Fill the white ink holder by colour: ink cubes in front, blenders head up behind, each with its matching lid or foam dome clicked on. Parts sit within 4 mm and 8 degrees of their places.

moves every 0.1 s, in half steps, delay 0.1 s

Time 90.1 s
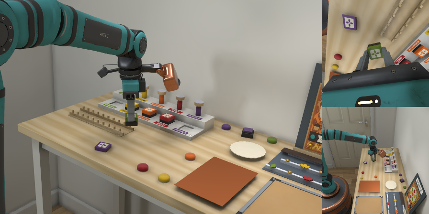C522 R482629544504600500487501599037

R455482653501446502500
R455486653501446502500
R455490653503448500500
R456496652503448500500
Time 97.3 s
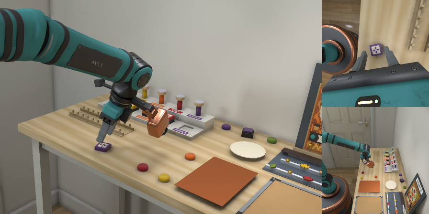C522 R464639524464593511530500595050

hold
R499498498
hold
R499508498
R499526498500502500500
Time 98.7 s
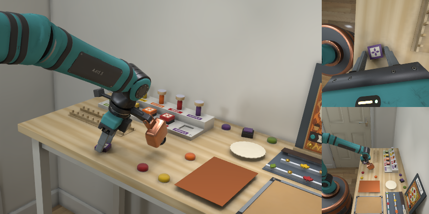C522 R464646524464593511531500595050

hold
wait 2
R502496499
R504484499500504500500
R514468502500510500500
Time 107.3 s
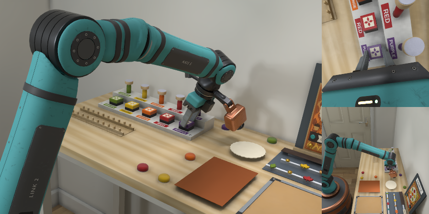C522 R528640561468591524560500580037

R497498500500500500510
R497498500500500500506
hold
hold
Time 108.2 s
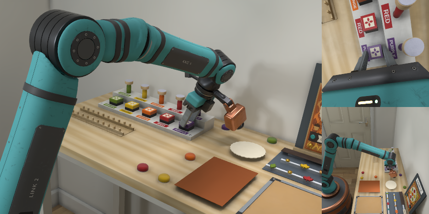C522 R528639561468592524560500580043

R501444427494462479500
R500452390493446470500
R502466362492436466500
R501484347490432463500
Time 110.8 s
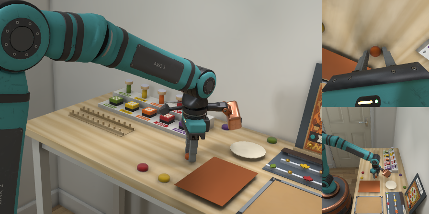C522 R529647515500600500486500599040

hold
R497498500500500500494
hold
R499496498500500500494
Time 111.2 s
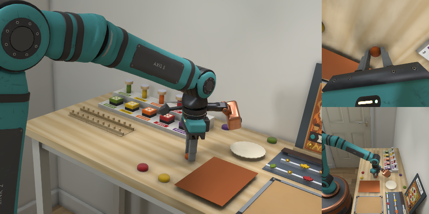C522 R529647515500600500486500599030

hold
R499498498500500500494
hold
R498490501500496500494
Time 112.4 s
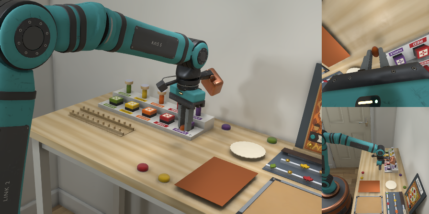C522 R524630536500600500434501575020

R456432652501394502500
R456438655501394502500
R456442655501394502500
R454448656501394502500
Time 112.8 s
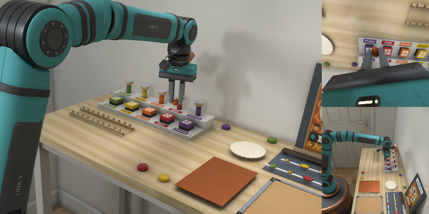C522 R517620560500600500403501525019

R455452658500394500500
R456464655500396500500
R458480648500402500500
R465502621501418502500
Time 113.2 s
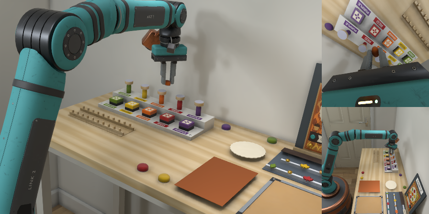C522 R510613586501600500406501466019

R479524578501444502500
R489532538501468502500
R495526514
R498516504
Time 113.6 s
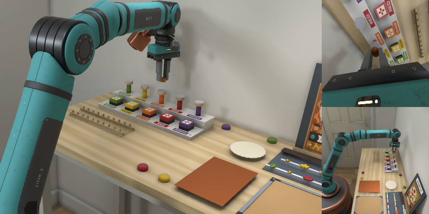C522 R506616599500600500421500439019

R500508500
hold
hold
hold
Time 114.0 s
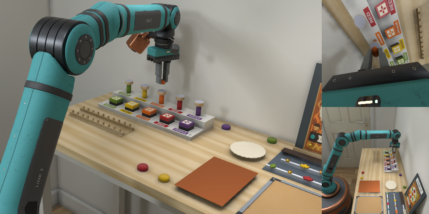C522 R506618599500600500422500438019

hold
hold
R502498496
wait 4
R502512496
R504524495
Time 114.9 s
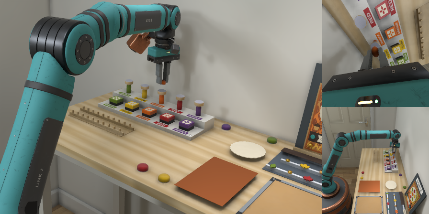C522 R507618599500600500422500438019

R504532495
R502528496
R500524497
R500520497
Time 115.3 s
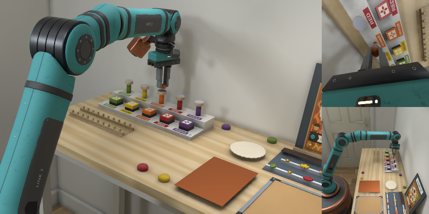C522 R507623599500600500422500438019

R500514497
hold
R500502497
R500494497
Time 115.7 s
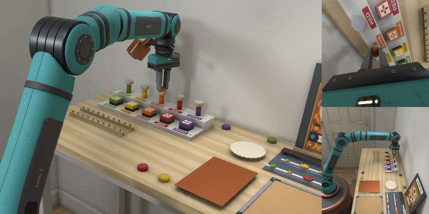C522 R507624599500600501422500438019

R500486497
R500480497
R499478496
hold
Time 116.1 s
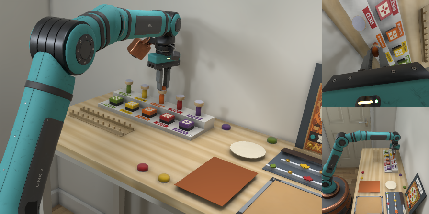C522 R507623599500600500422500438019

hold
R500496497
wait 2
R500506497
R500512497
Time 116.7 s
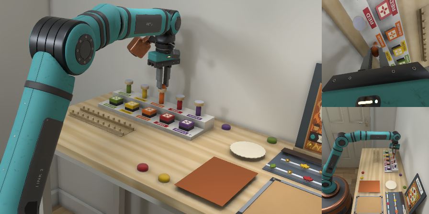C522 R507622599500600500422500438019

R500514497
R500510497
hold
hold
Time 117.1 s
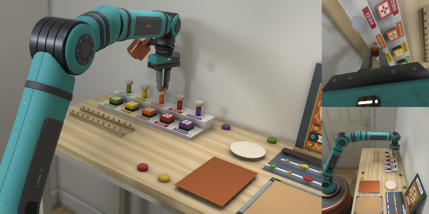C522 R507624599500600500422500438019

hold
R500498497499500498522
hold
hold
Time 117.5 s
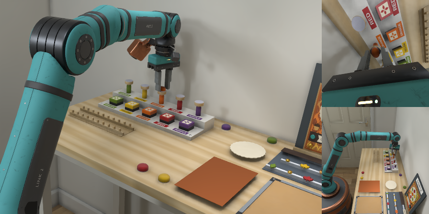C522 R507625598500600500422500438041

hold
hold
hold
R499482496501500502500
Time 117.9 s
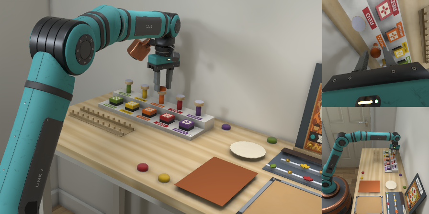C522 R507625598501600500422500438041

R500464490
R501450457
R502448419
R504458378
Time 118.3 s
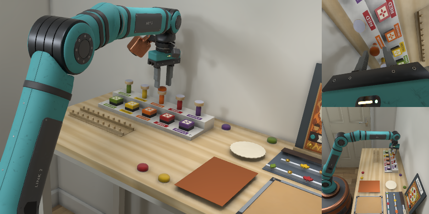C522 R507620595500600500422500438041

R505470352
R504486338
R505496332
R505504329
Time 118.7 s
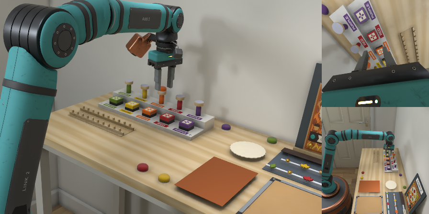C522 R508616572500600501422500438041

R505508329
R503512330
R503516330
R503520330
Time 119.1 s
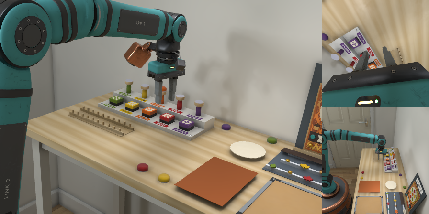C522 R509617545500600501422500438041

R503522330
R503526330
R503530333
R504538335
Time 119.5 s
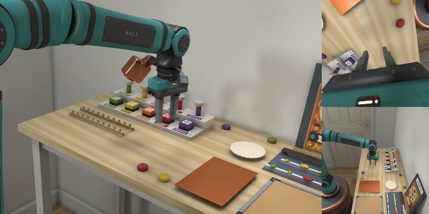C522 R510621518500600501422500438041

R502544339
R503554350
R502562369
R502564409
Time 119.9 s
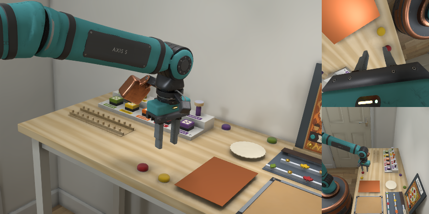C522 R510629493500600501422500438041

R501560447
R500542477
R500526493
hold
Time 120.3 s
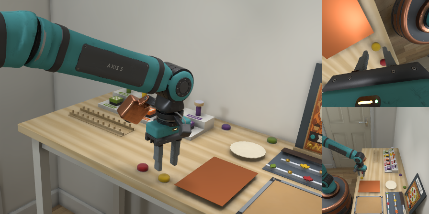C522 R510638484500600501422500438041

R499504498
hold
hold
hold
hold
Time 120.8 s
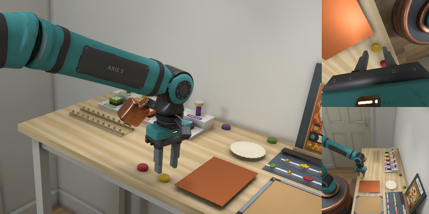C522 R510640484500600500422500438041

hold
R497498500
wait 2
R496516501
R494532502
R495540504
R497534502
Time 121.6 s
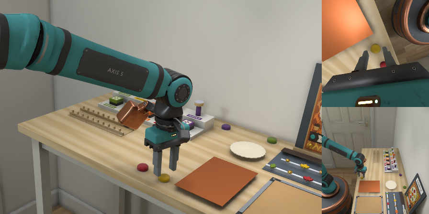C522 R510643484500600500422500438041

R497522500
R499512498
hold
hold
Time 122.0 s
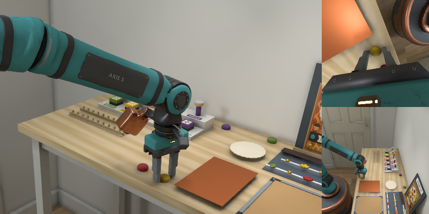C522 R510647484500600500422500438041

hold
R497498500499502498494
hold
hold
R499498498500500500500
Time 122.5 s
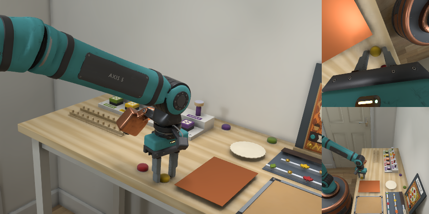C522 R510647484500600500421500439041

hold
R499498498500500500494
hold
R500498500500500500494
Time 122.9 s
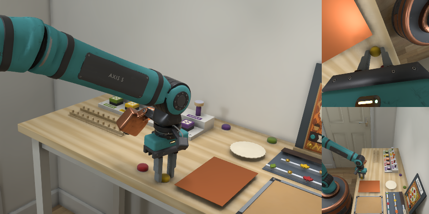C522 R510647484500600500421500439031

hold
R499498498500500500494
hold
R497498500500500500494
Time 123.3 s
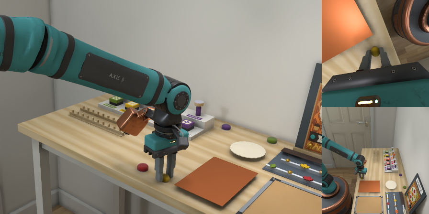C522 R510647484500600500421500439025

hold
hold
R499498498500500500494
hold
R499496498502500499494
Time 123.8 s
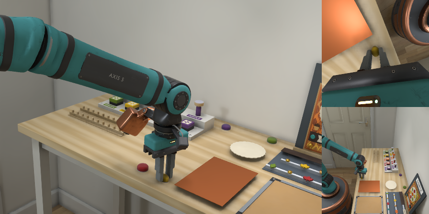C522 R510647484500600500421500439021

R498482504
R497466512500500500504
R493444540
R488432571
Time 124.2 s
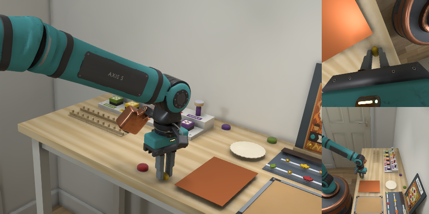C522 R510645485500600500421500439020

R482424606
R478426631
R475430648
R474436656
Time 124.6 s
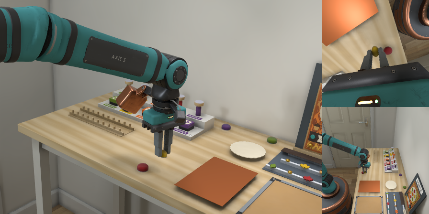C522 R508634499500600499421500439019

R474440659
R474444659
R473448662
R473452662
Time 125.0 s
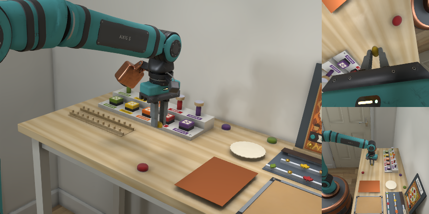C522 R504624525500600499421499439019

R473456665
R473458665
R473462665
R473464665
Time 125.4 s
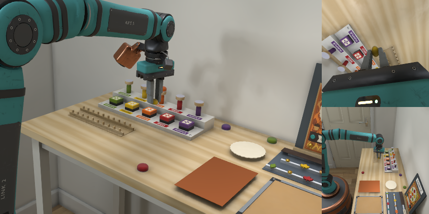C522 R500617551500600499421500439019

R474468666
R474472666
R474478666
R473486665
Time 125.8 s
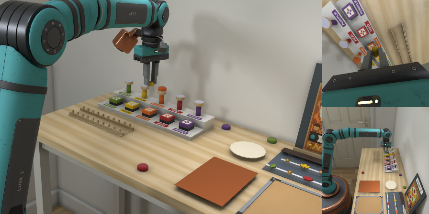C522 R496611578500600499421499439019

R474502656
R478520641
R486536598
R493544555
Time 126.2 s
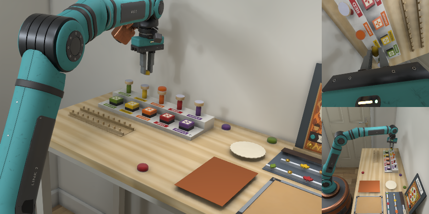C522 R492611604500600499421500439019

R497536520
R499522506
R500510500
hold
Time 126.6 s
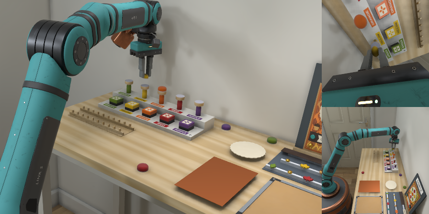C522 R491617611500600499421500439019

hold
hold
R500498497
hold
R502498496
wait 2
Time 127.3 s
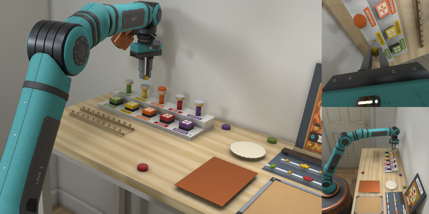C522 R491618611500600500421500439019

R501510494
R501524494
R501530494
R502528496
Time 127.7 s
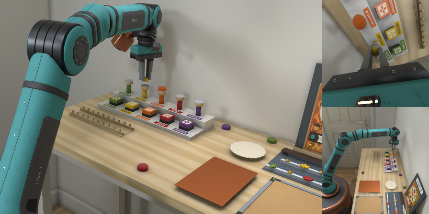C522 R491621611500600499421500439019

R502524496
R500520497
R500514497
hold
